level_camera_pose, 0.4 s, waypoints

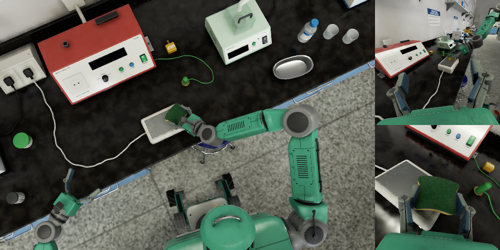R -61 1315 298, -66 55 51, 61 0 79, 73. L -383 1160 25, 54 7 84, 83 -18 -53, 116. Base. Camera 1389, -1 98 19, 100 1 0
R485829324434555551561500579073 L404790256554507584583482447116 B500500500

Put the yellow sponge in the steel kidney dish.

R485829325435555551562500579072
